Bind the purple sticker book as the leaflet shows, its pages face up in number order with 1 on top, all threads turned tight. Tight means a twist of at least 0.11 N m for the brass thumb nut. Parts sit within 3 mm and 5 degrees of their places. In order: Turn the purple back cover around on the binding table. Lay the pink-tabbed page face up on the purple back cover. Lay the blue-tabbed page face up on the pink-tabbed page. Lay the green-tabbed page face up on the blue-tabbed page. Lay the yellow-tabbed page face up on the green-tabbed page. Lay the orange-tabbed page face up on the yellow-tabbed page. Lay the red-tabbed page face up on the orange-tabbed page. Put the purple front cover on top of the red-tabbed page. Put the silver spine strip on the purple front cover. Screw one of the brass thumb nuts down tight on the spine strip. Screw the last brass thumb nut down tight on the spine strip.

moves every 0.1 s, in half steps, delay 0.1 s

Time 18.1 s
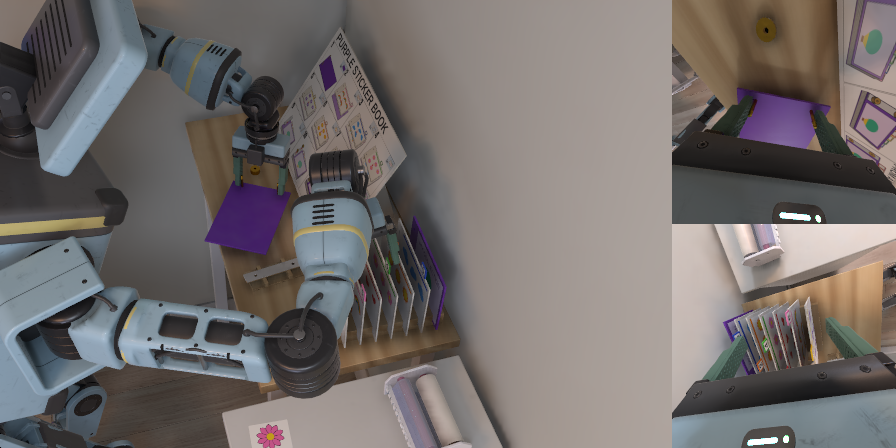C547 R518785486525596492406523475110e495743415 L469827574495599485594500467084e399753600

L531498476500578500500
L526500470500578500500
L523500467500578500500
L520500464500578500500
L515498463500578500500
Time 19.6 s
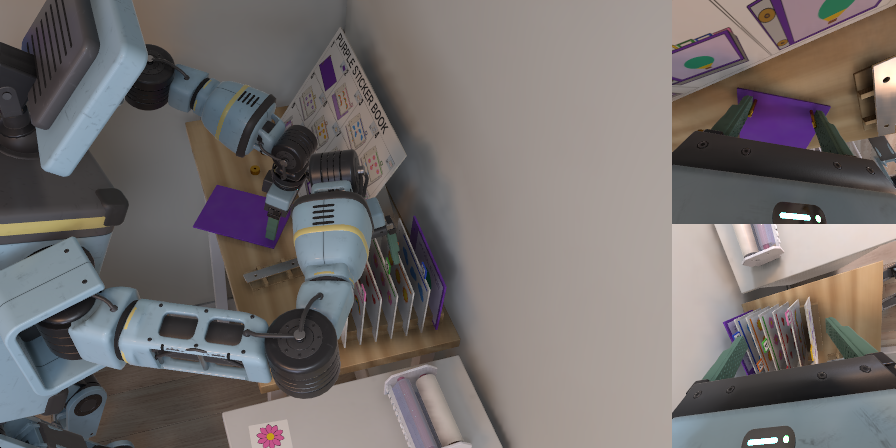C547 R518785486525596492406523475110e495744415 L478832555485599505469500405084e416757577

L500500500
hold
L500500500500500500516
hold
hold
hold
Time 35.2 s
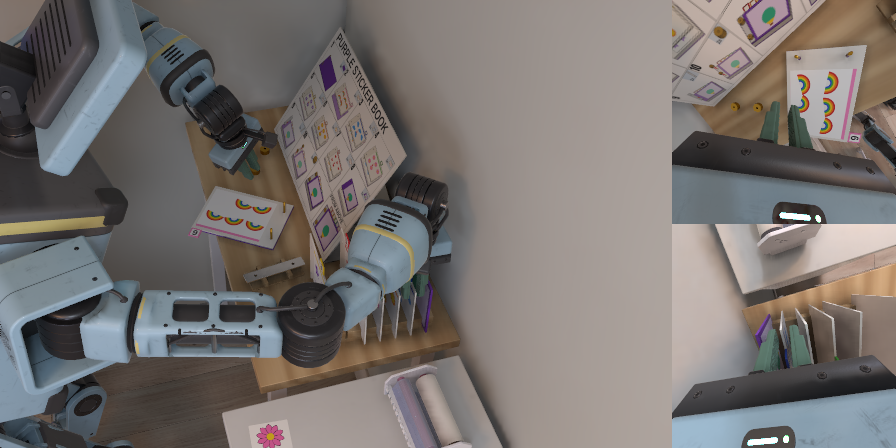C547 R542805490503599486403500474017e497753434 L464811570524594522449532420013e392737603

R502500499500500500483
hold
hold
R498500501
hold
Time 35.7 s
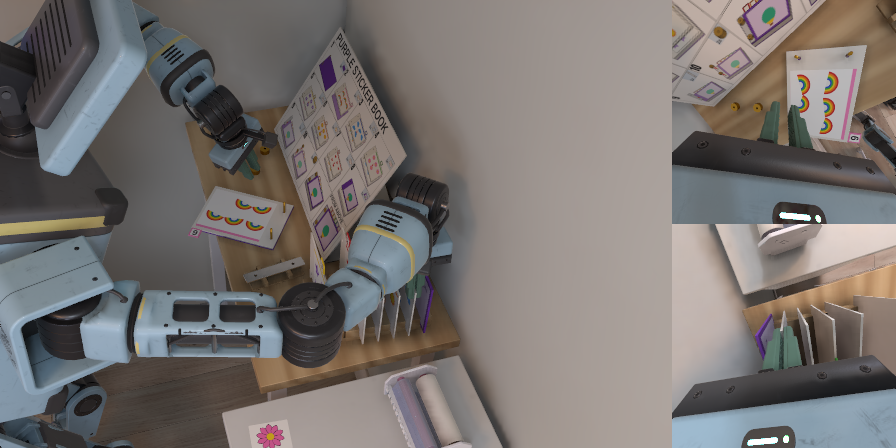C547 R542805490503599486403500474002e497753434 L464811570524594522449532420013e392737603

hold
hold
R498490501500500500500
R498476501
R493452499501500493500
R485430495505500485500e501466465
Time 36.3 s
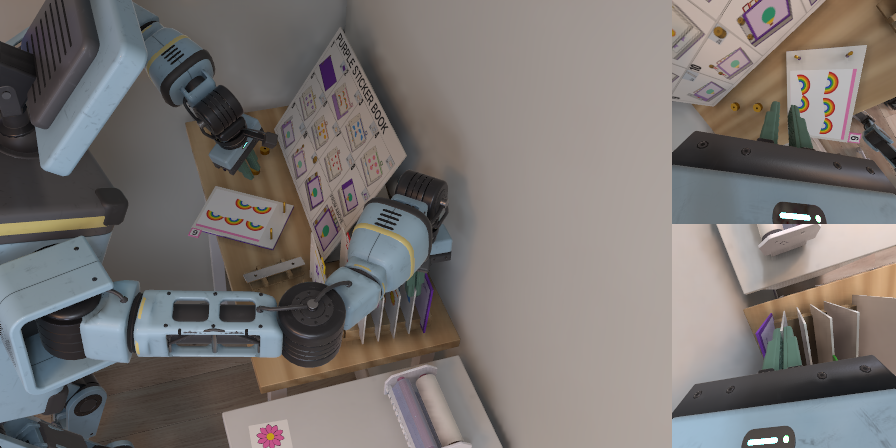C547 R542803490504599486403500474002e497752433 L464811570524594522449532420013e392737603

R473412492507500475500e497458445
R464408491510500466500
R459422489512500456500
R456442488512500452500
R454460489514500449500
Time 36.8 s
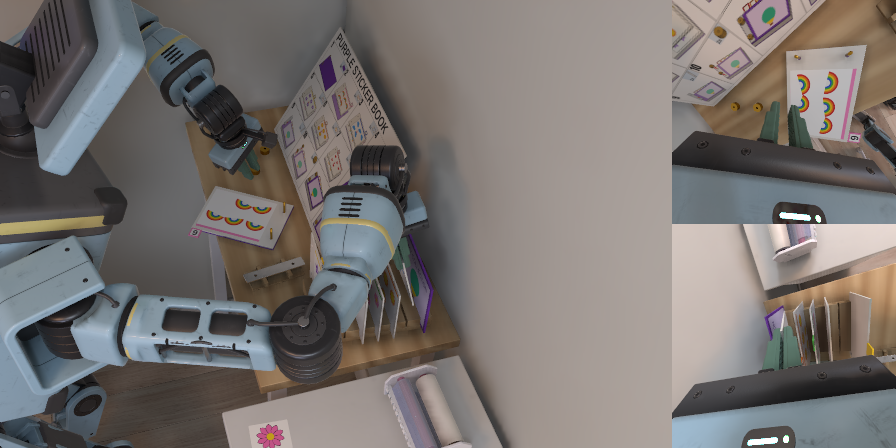C547 R534781488532595494408529476002e496744419 L464811570524594522449532420013e392737603

R452468494514498451500
R446464511517492463500
R438452532519488479500
R429448558524488501500e504478520
R420452579532488519500e507476532
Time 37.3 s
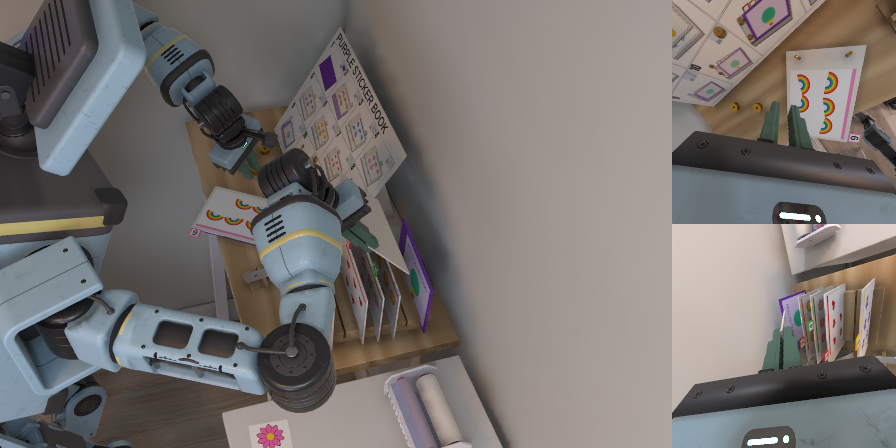C547 R520769490565575510427565480002e493742409 L464811570524594522449532420013e392737603

R412464591544496534500
R406478593557508544500
R407508590563518554500
R411534584568526559500
R419562572565532558500e502572504
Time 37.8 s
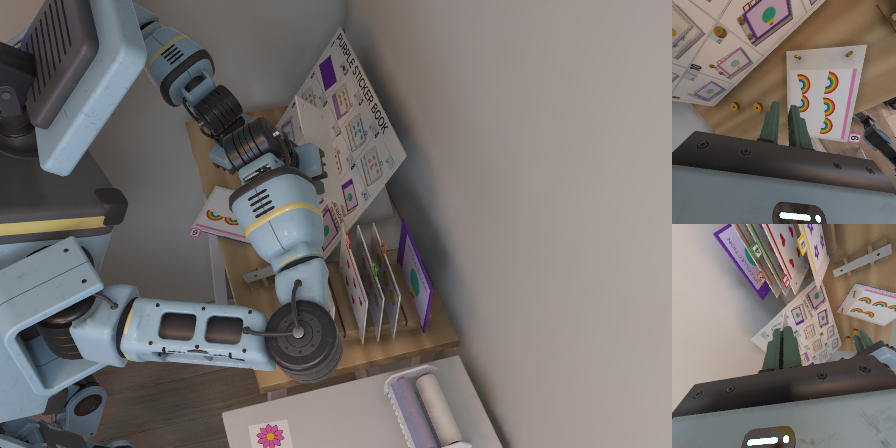C547 R496762513541579545410542508002e496743419 L464811570524594522449532420013e392737603

R430584561560536555500e497588499
R441600550556536551500e490606496
R448610541552536548500
R451608533550532542500
R453608528547530539500
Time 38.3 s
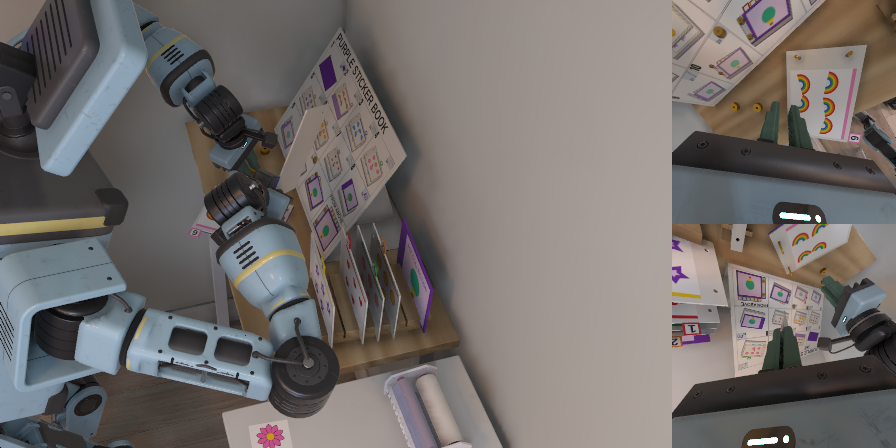C547 R477785529526561575413480546002e494768419 L464811570524594522449532420013e392737604

R454600525545526540500e441622483
R452594526544520538500e428616482
R445586529545514540500e411618483
R435576536547510546500e391618487
R424562542548506549500e373612496
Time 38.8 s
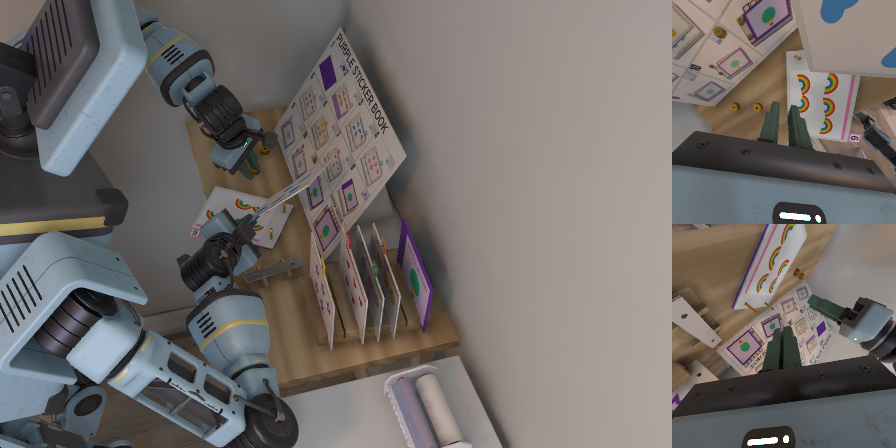C547 R464811537525535590442431543002e476803415 L464811570524594522449532420013e392738604

R410546550549500556500
R401524558546496559500
R400500561537496558500
R413486556527498549500e381544553
R440488542516500534500
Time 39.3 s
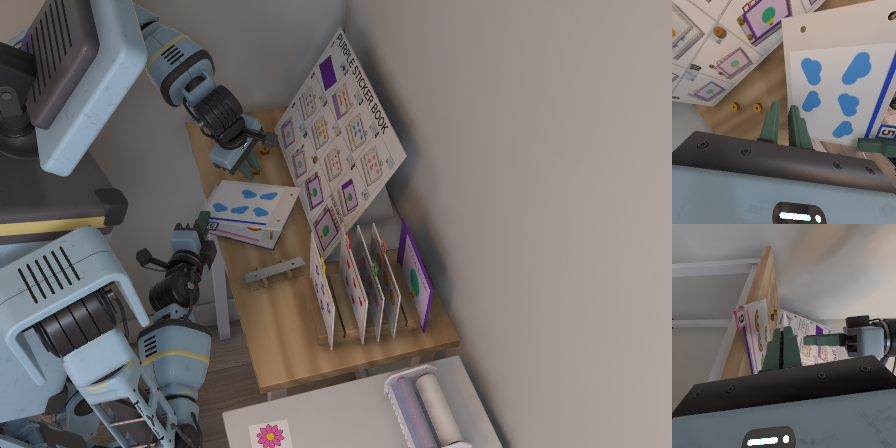C547 R440820552515504599489401506002e437829421 L464811570524594522449532420013e392737603

R468498526507500523500
R491508510
R503512501
R504508498500500500500
hold
